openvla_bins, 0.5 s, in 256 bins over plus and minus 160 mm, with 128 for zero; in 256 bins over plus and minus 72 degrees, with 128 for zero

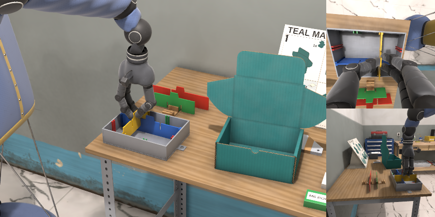R -82 9 1644, -5 84 54, -88 -29 37, 0, tips 0 -10 176, 15 9 177, -15 10 178. Camera 924, -2 -86 -50

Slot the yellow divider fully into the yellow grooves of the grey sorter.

128 140 135 128 128 128 0 128 128 128 128 128 128 128 128 128
